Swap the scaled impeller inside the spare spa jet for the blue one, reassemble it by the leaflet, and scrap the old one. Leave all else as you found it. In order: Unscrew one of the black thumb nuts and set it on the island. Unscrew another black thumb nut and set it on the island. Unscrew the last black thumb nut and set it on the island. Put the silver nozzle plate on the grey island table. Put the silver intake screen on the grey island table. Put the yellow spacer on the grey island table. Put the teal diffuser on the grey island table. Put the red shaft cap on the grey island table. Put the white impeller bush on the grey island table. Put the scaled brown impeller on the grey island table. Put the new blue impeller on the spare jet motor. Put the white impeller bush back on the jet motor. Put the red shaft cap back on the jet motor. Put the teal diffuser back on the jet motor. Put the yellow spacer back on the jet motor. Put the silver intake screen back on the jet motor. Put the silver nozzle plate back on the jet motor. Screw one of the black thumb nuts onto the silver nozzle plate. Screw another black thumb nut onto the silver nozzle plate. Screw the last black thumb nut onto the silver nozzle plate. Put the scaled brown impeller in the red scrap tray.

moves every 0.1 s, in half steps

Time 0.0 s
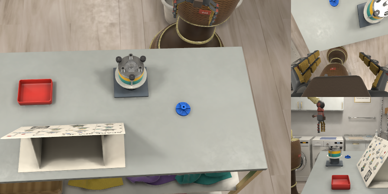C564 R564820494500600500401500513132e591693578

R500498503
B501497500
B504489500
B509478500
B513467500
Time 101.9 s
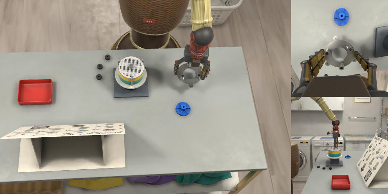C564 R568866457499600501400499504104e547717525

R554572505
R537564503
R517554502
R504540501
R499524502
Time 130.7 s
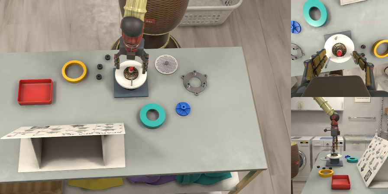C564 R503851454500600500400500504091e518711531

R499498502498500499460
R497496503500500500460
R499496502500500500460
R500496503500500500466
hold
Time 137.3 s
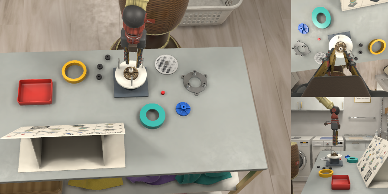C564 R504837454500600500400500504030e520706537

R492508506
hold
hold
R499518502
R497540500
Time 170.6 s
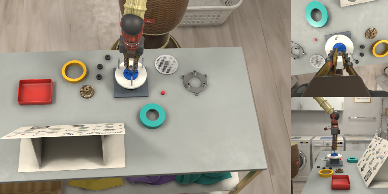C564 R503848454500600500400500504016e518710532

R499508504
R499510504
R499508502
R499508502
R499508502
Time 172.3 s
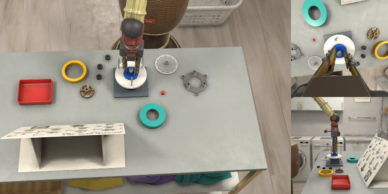C564 R503853454500600500400500503030e518712530

R500482503
R500468503498502499500
R499446502
R497430503500500500500
R500426503
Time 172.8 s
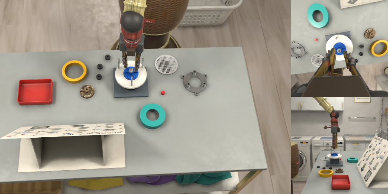C564 R503843454500600499400500504030e519707535

R504434501
R521452494
R542472486
R568490477
R585502473
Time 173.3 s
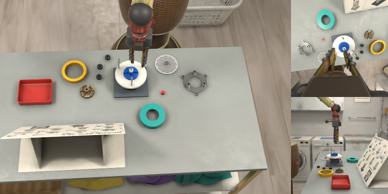C564 R512832451500600500400500504030e523704538

R592518471
R587534473
R575558478
R558574482
R546584487
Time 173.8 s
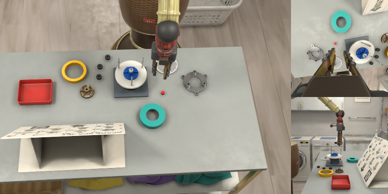C564 R534845444499600501400499503030e531711527

R533586489
R518588497
R504584501
R497570503
R495556503
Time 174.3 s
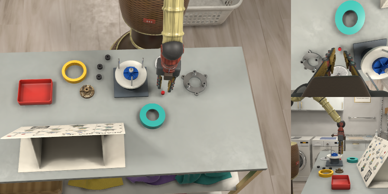C564 R539868442500600501400500503030e534723516

R495538503
R497526503
R499510502
hold
hold
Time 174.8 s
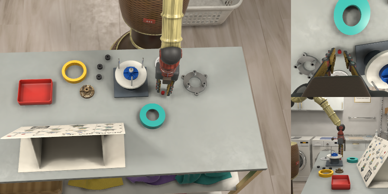C564 R539875442500600500400500503030e534727513

R497510503
R497522503
R497524503
R497514500
R499504502
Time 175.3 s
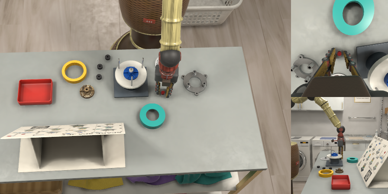C564 R539880442500600500400500503030e534730511

hold
hold
hold
R499498502500500500477
hold
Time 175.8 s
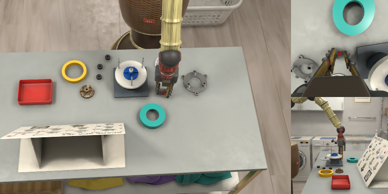C564 R539880442500600500400500503030e534730510

hold
hold
hold
hold
hold
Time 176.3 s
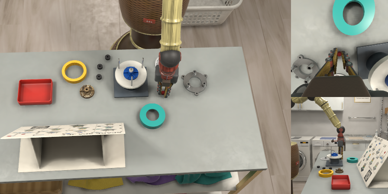C564 R539880442500600500400500503015e534730510

hold
hold
hold
R497494503
R497482503
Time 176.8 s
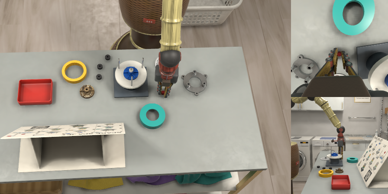C564 R539879442500600500400500503014e534730511

R497466503
R497442503
R492422503
R482408508
R474402512
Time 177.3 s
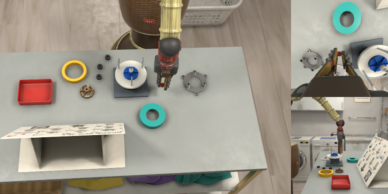C564 R536861443500600499400500503014e533720519

R471396512
R468398512
R457404516
R446412519
R429432526
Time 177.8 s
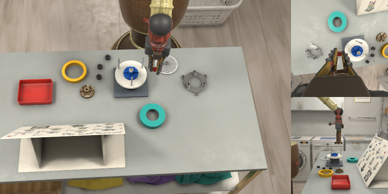C564 R525836447500600499400500503014e528707533

R416452530
R411476531
R417494531
R436510524
R456522517
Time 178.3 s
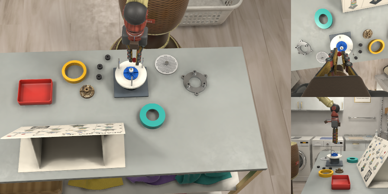C564 R505833453501600500400501504014e521704539

R478536510
R492544503
R499544502
R500538503
R499530504
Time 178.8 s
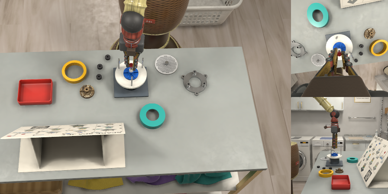C564 R503845454500600500400500503014e519708534

R499520504
R500510503
hold
hold
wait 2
R499498502
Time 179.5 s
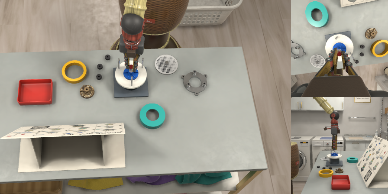C564 R503848454500600500400500503014e518709533

R499502502
R499506502
R499508502
R500508503
R499510504
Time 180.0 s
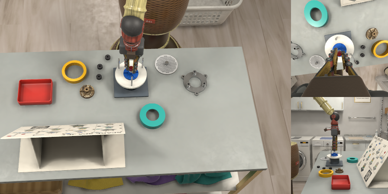C564 R503850454500600500400500503014e518710532

R499508504
R499508502
R499510502
R499512502
hold
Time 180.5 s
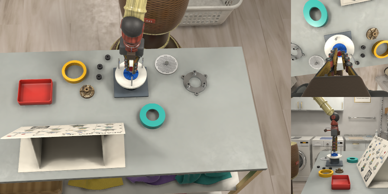C564 R503851454500600500400500503014e518711530

hold
R499500502
R499492502
R500490503
hold
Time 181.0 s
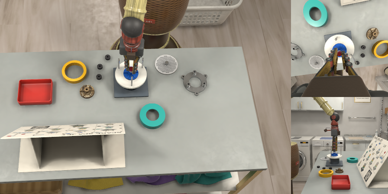C564 R503851454500600500400500503014e518711531

hold
R499492502500500500540
R499496502500502500540
R499496502500502500540
R499496502500500500540
R499496502500500500540
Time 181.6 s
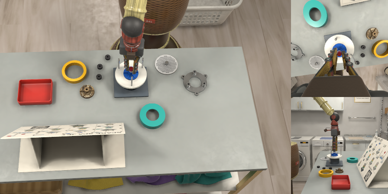C564 R503851454500600500400500504020e518711531

R499496504500500500540
R499484504500500500540
R499466504500498500540
R500444503500498500540
R502430501500500500540
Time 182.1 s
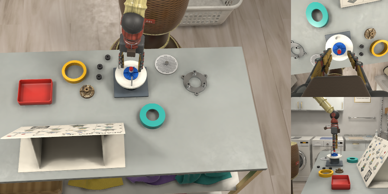C564 R503844454499600500400499503063e519708534

R508430485500500500540
R518444468501500498540
R533468441501500498540
R544492419500500500532
R550522416
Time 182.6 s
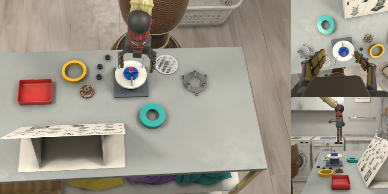C564 R510833442500600500400500504107e522708531

R547544422
R542562431
R537572437
R533578444
R530582447
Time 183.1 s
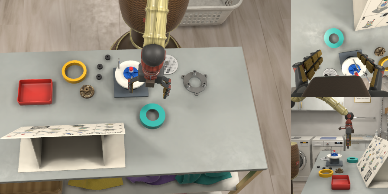C564 R521850422499600501400499504121e526724511

R527582451
R521580460
R514570475
R506558490
R500540500
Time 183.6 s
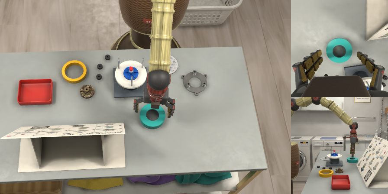C564 R527871413499600501400499504121e528740499

R497526503
R499510502
hold
hold
hold
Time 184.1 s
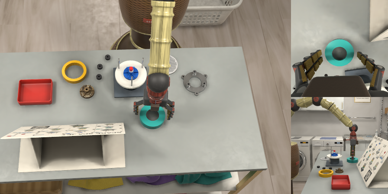C564 R527875412500600500400500503121e528742498

R499514504
R497530503
R497534503
R499522502
hold
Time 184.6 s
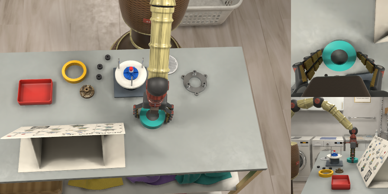C564 R527882412500600500400500503121e528746496

R499498504
hold
hold
R499498502500500500478
hold
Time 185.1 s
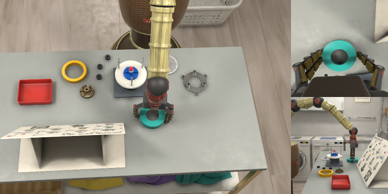C564 R527882413500600500400500503121e528746496

hold
hold
hold
hold
hold
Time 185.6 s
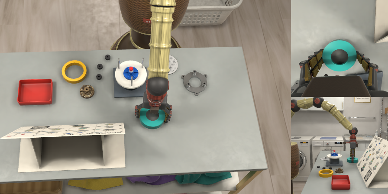C564 R527882413500600500400500503107e528746496

hold
hold
hold
R497494503500500500490
R497480503
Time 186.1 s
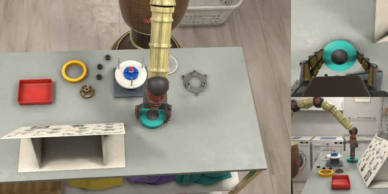C564 R527882413500600500400500503106e528746496

R499462502
R500434503
R499412504
R498394506
R492388512
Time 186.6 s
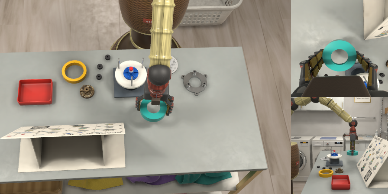C564 R527861413499600499400500503106e528735502

R485388524
R477396538
R466412560
R454430577
R448454590
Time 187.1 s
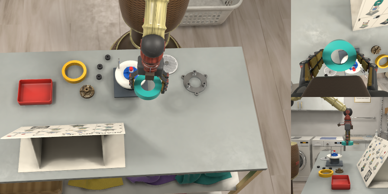C564 R518838427500600499400500503106e525717518

R445476596
R444494594
R446502589
R457506574
R467510559
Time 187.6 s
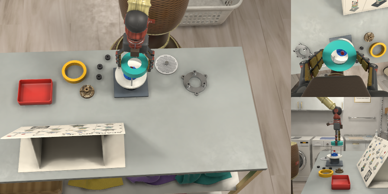C564 R505838450500600499400500503106e520707534

R479514540
R487514524
R494508510
hold
hold
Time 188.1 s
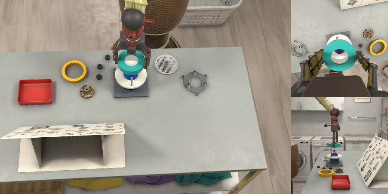C564 R503841454500600500400500503106e519707536

R499496504
hold
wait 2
R499498502
R499502504
R499506504
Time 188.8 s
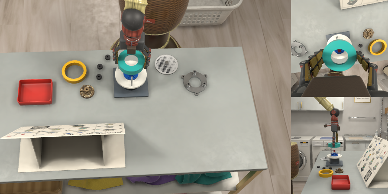C564 R503842454500600500400500503106e519707536

R500508503
R499508502
R499508502
R499506502
R500506503
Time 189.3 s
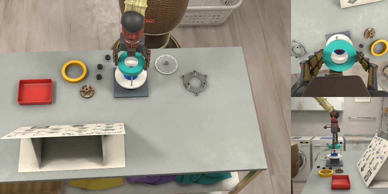C564 R503845454500600500400500503106e519708534

R499508504
R499508504
R499508502
R499508502
R499508502
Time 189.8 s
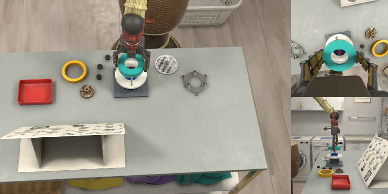C564 R503848454500600500400500503106e518710533

R499506502
R499506504
R499508504
R500508503
R499508502
